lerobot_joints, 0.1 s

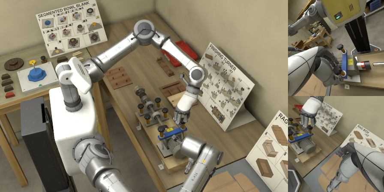R joints 52 90 -41 118 -80 64 -159, 477 -266 247, -22 12 -97, 89 43 -15, 104, tips 9 -10 133, 25 112 135, 7 113 135, -11 113 131. L joints 103 43 -108 88 -27 68 75, 519 15 211, 1 -1 -100, 79 61 0, 42, tips 14 -22 134, 25 -80 136, 7 -79 136, -11 -44 70. Torso joints 708. Base. Camera 127 -1173 1492, 14 73 -66, 96 -26 -9
{"right_j1.pos": 52.5, "right_j2.pos": 89.6, "right_j3.pos": -41.5, "right_j4.pos": 118.1, "right_j5.pos": -79.9, "right_j6.pos": 63.8, "right_j7.pos": -158.8, "right_grip.pos": 100, "right_thumb_x.pos": 8.8, "right_thumb_y.pos": -10.0, "right_thumb_z.pos": 133.1, "right_index_x.pos": 24.9, "right_index_y.pos": 112.3, "right_index_z.pos": 134.9, "right_middle_x.pos": 6.5, "right_middle_y.pos": 112.7, "right_middle_z.pos": 135.3, "right_ring_x.pos": -11.4, "right_ring_y.pos": 113.1, "right_ring_z.pos": 131.3, "left_j1.pos": 103.0, "left_j2.pos": 43.4, "left_j3.pos": -107.7, "left_j4.pos": 87.5, "left_j5.pos": -27.3, "left_j6.pos": 67.7, "left_j7.pos": 75.3, "left_grip.pos": 40, "left_thumb_x.pos": 13.8, "left_thumb_y.pos": -21.7, "left_thumb_z.pos": 134.2, "left_index_x.pos": 25.4, "left_index_y.pos": -79.7, "left_index_z.pos": 135.6, "left_middle_x.pos": 6.7, "left_middle_y.pos": -79.3, "left_middle_z.pos": 135.7, "left_ring_x.pos": -10.7, "left_ring_y.pos": -43.7, "left_ring_z.pos": 70.0, "t1.pos": 708.3, "forward.pos": 0.0, "left.pos": 0.0, "turn_left.pos": 0.0}

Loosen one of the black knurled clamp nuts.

{"right_j1.pos": 52.5, "right_j2.pos": 89.7, "right_j3.pos": -41.4, "right_j4.pos": 118.2, "right_j5.pos": -79.8, "right_j6.pos": 63.8, "right_j7.pos": -158.8, "right_grip.pos": 100, "right_thumb_x.pos": 8.8, "right_thumb_y.pos": -9.9, "right_thumb_z.pos": 133.1, "right_index_x.pos": 24.9, "right_index_y.pos": 112.2, "right_index_z.pos": 134.9, "right_middle_x.pos": 6.5, "right_middle_y.pos": 112.7, "right_middle_z.pos": 135.4, "right_ring_x.pos": -11.4, "right_ring_y.pos": 113.0, "right_ring_z.pos": 131.4, "left_j1.pos": 103.9, "left_j2.pos": 35.9, "left_j3.pos": -107.2, "left_j4.pos": 79.0, "left_j5.pos": -31.2, "left_j6.pos": 84.6, "left_j7.pos": 56.2, "left_grip.pos": 40, "left_thumb_x.pos": 14.0, "left_thumb_y.pos": -21.7, "left_thumb_z.pos": 134.2, "left_index_x.pos": 25.2, "left_index_y.pos": -79.7, "left_index_z.pos": 135.7, "left_middle_x.pos": 6.7, "left_middle_y.pos": -78.7, "left_middle_z.pos": 135.6, "left_ring_x.pos": -10.7, "left_ring_y.pos": -43.9, "left_ring_z.pos": 70.6, "t1.pos": 707.8, "forward.pos": -0.1, "left.pos": 0.0, "turn_left.pos": 0.0}
